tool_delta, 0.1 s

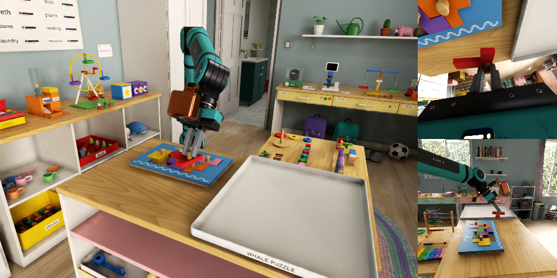R -44 289 639, -25 81 -53, 90 -1 -44, 14. Base. Camera 400, 1 37 93, 100 -2 0

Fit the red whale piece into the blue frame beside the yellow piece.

R511464491526500534486 B500500500
